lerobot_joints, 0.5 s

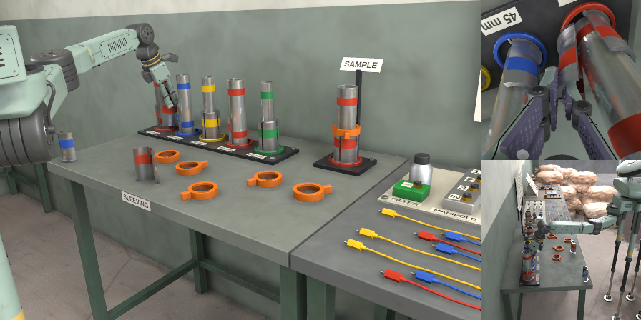R joints -56 98 86 43 82 76 31, 895 384 110, 40 0 -92, 30 94 13, 6. Torso joints 618. Base. Camera -59 -757 412, 71 62 -34, 65 -76 -5
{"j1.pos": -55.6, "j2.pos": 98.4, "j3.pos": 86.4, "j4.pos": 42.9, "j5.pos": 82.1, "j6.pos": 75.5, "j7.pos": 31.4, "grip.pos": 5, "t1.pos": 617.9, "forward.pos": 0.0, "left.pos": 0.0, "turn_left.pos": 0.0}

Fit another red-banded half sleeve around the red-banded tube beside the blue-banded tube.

{"j1.pos": -57.0, "j2.pos": 99.2, "j3.pos": 89.0, "j4.pos": 47.8, "j5.pos": 85.8, "j6.pos": 72.9, "j7.pos": 27.1, "grip.pos": 0, "t1.pos": 618.0, "forward.pos": 0.1, "left.pos": 0.0, "turn_left.pos": 0.0}
